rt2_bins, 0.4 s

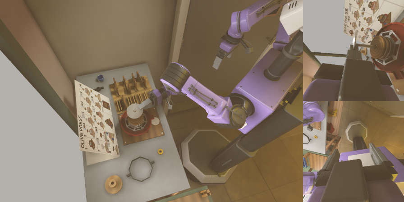R 259 40 432, 0 0 -100, 0 -100 0, 94. L 441 412 211, 20 97 -11, -2 -11 -99, 3. Base. Camera 69 732 1085, 35 -38 -86, -71 -70 2

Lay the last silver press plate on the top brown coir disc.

0 128 128 128 128 128 128 0 128 127 84 109 132 128 255 128 128 128
